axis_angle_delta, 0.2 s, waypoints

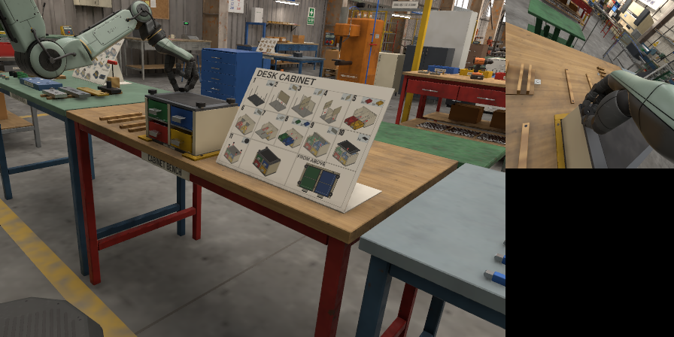R 616 189 1027, 5 -1 -100, 96 -28 5, 16, tips 18 38 148, 31 74 150, 7 73 150, -14 51 68. Base. Camera 241 -1134 1233, 43 84 -34, 90 -43 6

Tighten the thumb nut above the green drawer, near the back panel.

position: 0.1 0.0 0.1; rotation: 0.00 0.00 -1.00 11.8; gripper: 0.1; thumb: 0.6 3.9 -1.7; index: -0.4 -1.9 -0.7; middle: 0.0 -1.8 -0.8; ring: 0.0 0.0 0.0
base: 0.0 0.0 0.0
